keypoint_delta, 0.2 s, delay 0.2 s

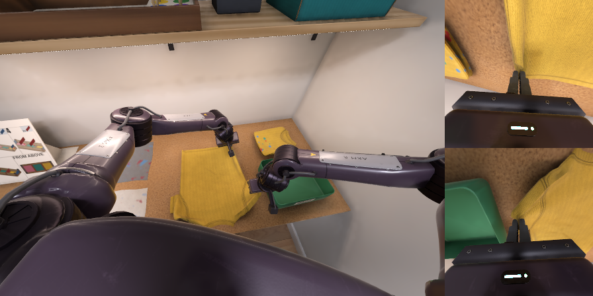R 150 620 232, -3 98 21, -99 0 -16, 3. L 41 668 506, 17 92 37, -97 22 -12, 3. Base. Camera 712, 0 81 59, 100 0 0

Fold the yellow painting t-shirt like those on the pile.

R532487499497499500506499501 L515496502520496504511495502 B500500500
